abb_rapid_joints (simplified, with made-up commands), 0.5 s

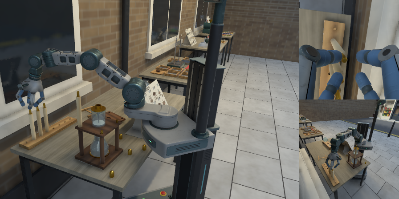R joints 33 -3 49 54 -2 60 56, 710 -375 250, 26 -13 -96, 8 -98 16, 40, tips 0 -30 158, 30 0 158, 0 30 158, -29 0 158. Torso joints 593. Base. Camera 622 1020 835, -39 -84 -39, -92 40 6
MoveAbsJ [32.9,-3.0,48.8,54.4,-2.0,59.7,56.2], v10, fine, tool0;
g_MoveTo 40.1;
Set_thumb [0.0,-29.6,157.5];
Set_index [29.7,0.0,157.7];
Set_middle [0.0,29.5,157.7];
Set_ring [-29.5,0.0,157.9];
Set_torso [593.3];
Set_base [0.0,0.0,0.0];

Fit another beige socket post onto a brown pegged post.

MoveAbsJ [32.8,-3.1,50.4,59.2,-1.6,53.4,55.9], v80, fine, tool0;
Set_index [29.4,0.0,158.0];
Set_middle [0.0,29.6,157.7];
Set_base [-0.1,0.0,0.0];
